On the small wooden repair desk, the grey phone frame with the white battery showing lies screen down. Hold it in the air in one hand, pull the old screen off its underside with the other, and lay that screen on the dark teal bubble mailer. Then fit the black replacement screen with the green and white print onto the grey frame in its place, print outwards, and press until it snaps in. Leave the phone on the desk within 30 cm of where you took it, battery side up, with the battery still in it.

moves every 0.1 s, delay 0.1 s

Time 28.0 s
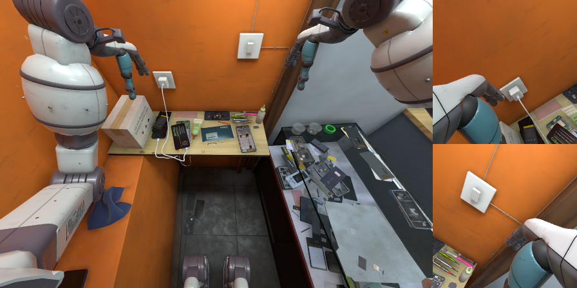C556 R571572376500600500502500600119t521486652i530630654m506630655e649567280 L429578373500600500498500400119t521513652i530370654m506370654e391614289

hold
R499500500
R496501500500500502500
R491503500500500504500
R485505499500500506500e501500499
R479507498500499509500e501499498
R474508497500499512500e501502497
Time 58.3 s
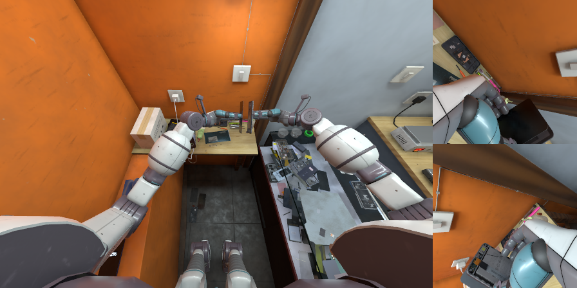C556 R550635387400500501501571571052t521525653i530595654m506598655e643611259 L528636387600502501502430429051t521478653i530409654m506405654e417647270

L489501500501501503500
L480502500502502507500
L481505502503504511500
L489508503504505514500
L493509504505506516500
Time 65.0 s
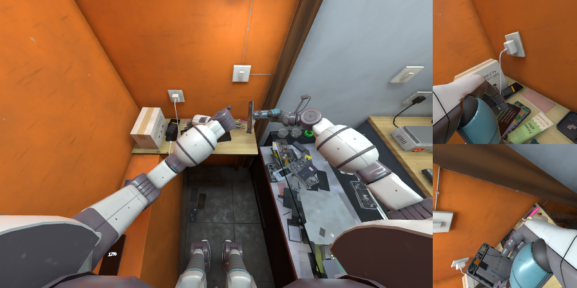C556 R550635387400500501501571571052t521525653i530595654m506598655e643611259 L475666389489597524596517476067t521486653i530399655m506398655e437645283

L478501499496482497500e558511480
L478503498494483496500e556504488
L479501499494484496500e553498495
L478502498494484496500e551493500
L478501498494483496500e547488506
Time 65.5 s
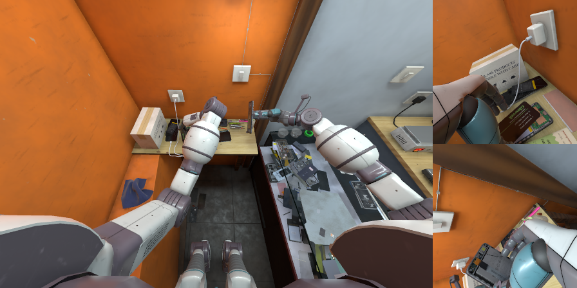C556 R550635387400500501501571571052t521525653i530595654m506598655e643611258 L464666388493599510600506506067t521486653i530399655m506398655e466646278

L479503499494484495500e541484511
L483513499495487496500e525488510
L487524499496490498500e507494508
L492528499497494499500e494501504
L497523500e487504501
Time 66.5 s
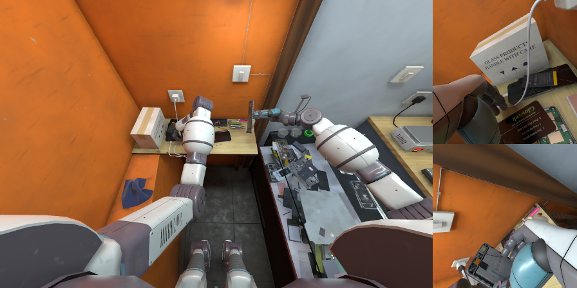C556 R550635388400500501501571571052t521525653i530595654m506598655e643611259 L455679387500600500595500530067t521486653i530399655m506398655e473643282

hold
L499501501
L497502503e493501502
L496503504500501501500e488501504
L494505505e487501504
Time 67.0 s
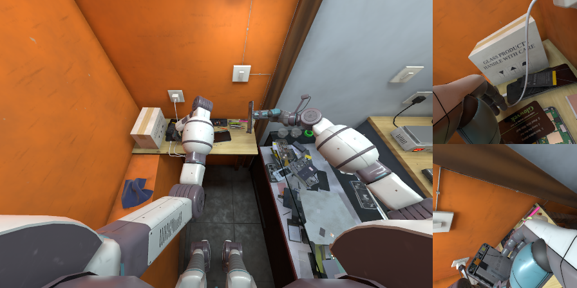C556 R550635387400500501501571571052t521525653i530595654m506598655e643611259 L454680388500600499595500530067t521486653i530399655m506398655e470643283

L495506505e488500504
L497509503e489501502
L499508502e490501501
L500507501e491501500
L500505500e493501500
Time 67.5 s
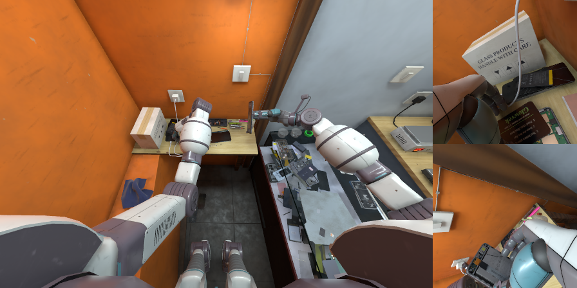C556 R550635387400500501501571571052t521525653i530595654m506598655e643611259 L452684390499600500596501530067t521486653i530399655m506398655e465643284

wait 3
L500501500t500499500
L500502500
hold
hold
Lt500498500i500502500m500502500
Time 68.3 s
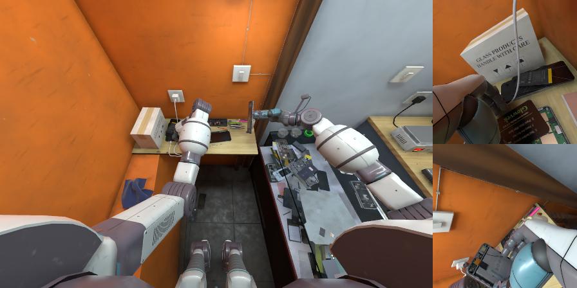C556 R550635387400500501501571571052t521525653i530595654m506598655e643611259 L452684390500600500596500530067t521485653i530399655m506398655e464643284

Lt500494500i500505500m500506500
Lt500491500i500508500m500509500
Lt500488500i500510500m500511500
L499501500t500489500i500511500m500507500
Lt500499500i500507500m500501499
Lt500498500i500500499m500502499
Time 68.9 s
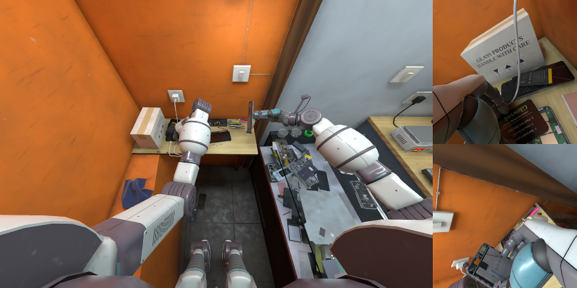C556 R550635387400500501501571571052t521525653i530595654m506598655e643611259 L452684390500600500596500530051t521480654i530411655m506407655e464643285

Lt501494499i500500499m500503499
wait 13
L500501500
hold
hold
L500500500
hold
hold
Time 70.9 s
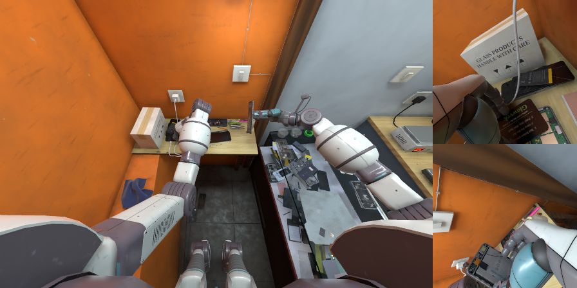C556 R550635387400500501501571571052t521525653i530595654m506598655e643611259 L452684390500600499596500529050t522479653i530411654m506406655e464643284

L500499500
hold
L500498500
L500497500
L500495500e506499499
L500492500e510499499
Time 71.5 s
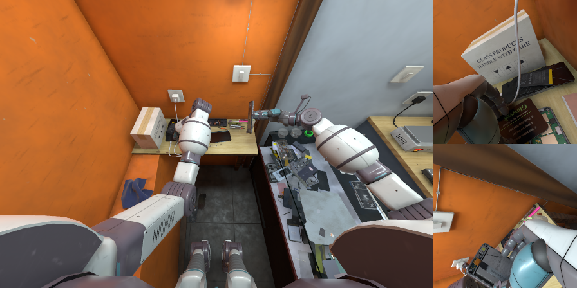C556 R550635387400500501501571571052t521525653i530595654m506598655e643611259 L452683390500600500596500530050t522479653i530411654m506406655e465643284

L500489500e512498499
L500488500e511498500
L500492500e507498500
hold
L500501499
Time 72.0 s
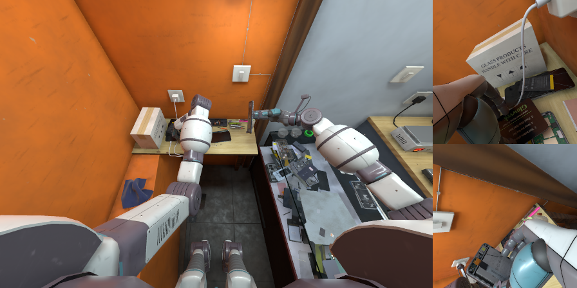C556 R550635387400500501501571571052t521525653i530595654m506598655e643611259 L452678390500600500596500530050t522479653i530411654m506406655e469642284

hold
L502497500
L508486500501502498500e511499498
L516474499503503495500e521497495
L524469498505505492500
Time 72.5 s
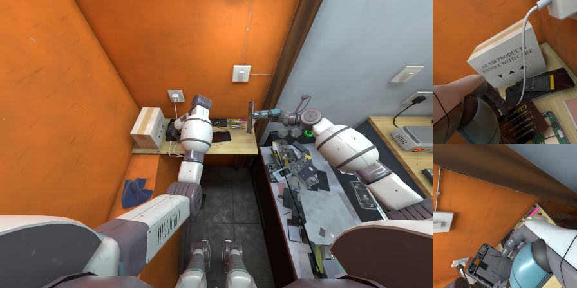C556 R550635387400500501501571571052t521525653i530595654m506598655e643611258 L455674390502600501596498528050t522479653i530411654m506406655e474642283

L529471498507507489500
L529481497508508487500e503506487
L528488498509508486500e489510487
L527492498509509486500e482512488
L528492498508509485500e481511488
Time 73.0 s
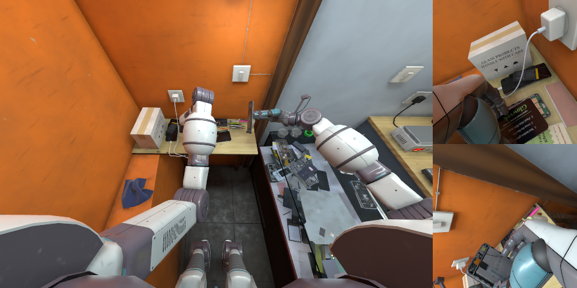C556 R550635387400500501501571571052t521525653i530595654m506598655e643611259 L471663390524596513596474513050t522479653i530411654m506406655e474645277

L528493498508509485500e479510489
L528491499509509485500e477509490
L527493498509509485500e475509489
L526493498509509484500e473508490
L525492499509509484500e471507491
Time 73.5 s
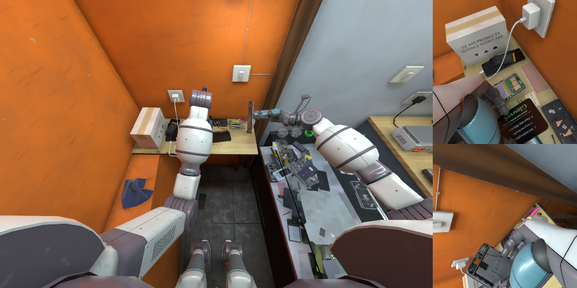C556 R550635387400500501501571571052t521525653i530595654m506598655e643611259 L487658389551583521586450491050t522479653i530411654m506406655e462650271

L524491499508509484500e469506492
L522490499508509485500e466505494
L521489499509509485500e464503494
L520490499509510484500e463502494
L519488500509510484500e462500496
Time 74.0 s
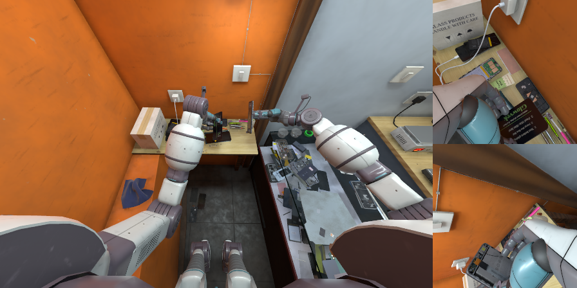C556 R550635387400500501501571571052t521525653i530595654m506598655e643611259 L501652388574563523567433468050t522479653i530411654m506406655e444652268

L519489500509509484500e460499497
L519489500509509484500e460497498
L519488500509509484500e461495500
L519488500509509485500e473496498
L519490500508509485500e489500494
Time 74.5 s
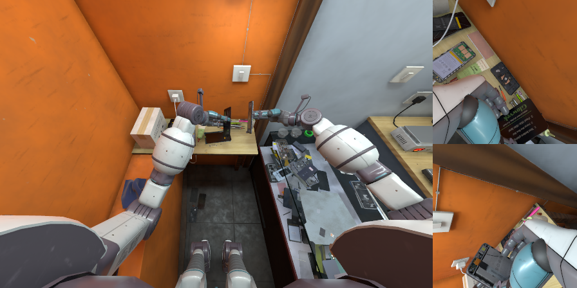C556 R550635387400500501501571571052t521525653i530595654m506598655e643611259 L513644388591537516540425447050t522479653i530411654m506406655e426650268

L520489500508509484500e498502493
L520489501509509484500e488498498
L520490502509508485500e487497502
L523491502508507487500e500499503
L528495501506506490500e511501503
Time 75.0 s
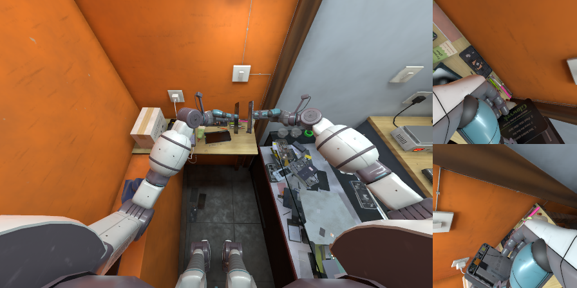C556 R550635387400500501501571571052t521525653i530595654m506598655e643611259 L525637387599510504510428432050t522479653i530411654m506406655e424650268

L528497501503503494500e506498507
L523499500e498496510
L511501500e496497507
Le498499502
L500500500
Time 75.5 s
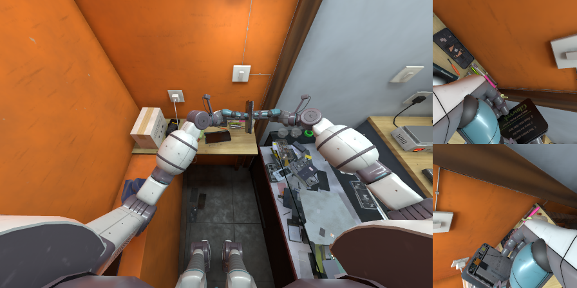C556 R550635387400500501501571571052t521525653i530595654m506598655e643611258 L535635387600502500502430428050t522479653i530411654m506406655e424648271

hold
hold
hold
L502501500500501500500
L505502500500502501500
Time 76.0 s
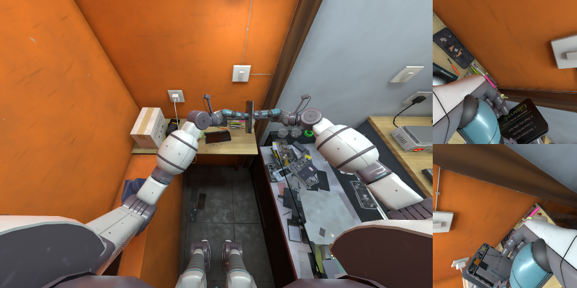C556 R550635387400500501501571571052t521525653i530595654m506598655e643611259 L536636387600502500502430429050t522479653i530411654m506406655e425648272

L506502501
L505501501
L503500500
L503500500
L503500500
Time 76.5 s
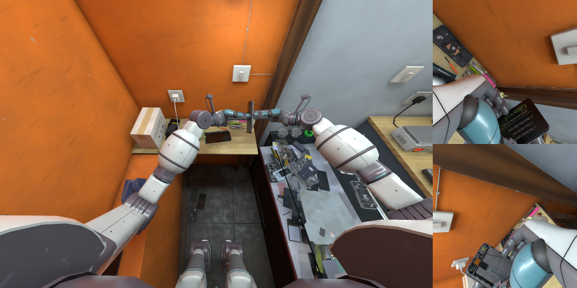C556 R550635387400500501501571571052t521525653i530595654m506598655e643611259 L538636387600503498501430429050t522479653i530411654m506406655e426648273

L504500500
L506500500
L507500500
L508500499e499498505
L508499499e495496507
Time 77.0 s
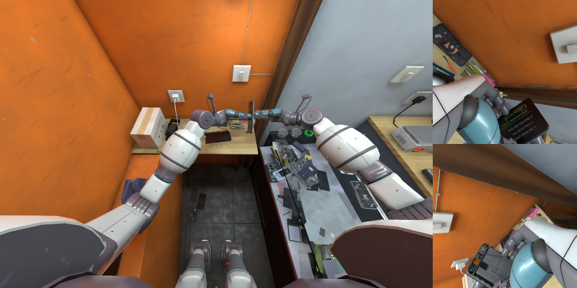C556 R551635388400500501501571571052t521525653i530595654m506598655e643611259 L540636387600503498501430429050t522479653i530411654m506406655e426648274

hold
hold
hold
hold
L503499499
L501499499
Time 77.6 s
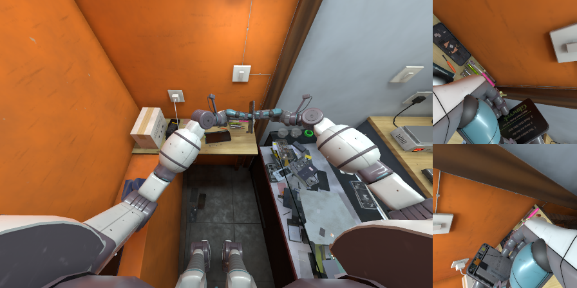C556 R552635388400500501501571571052t521525653i530595654m506598655e643611259 L540636387600504498501430428050t522479653i530411654m506406655e425647275

L499500499
L499500499m500503499
Lt500497499i500497500m500501499
L501499500t500502500i500492501m500496500
Lt500506500i500489501m500493500
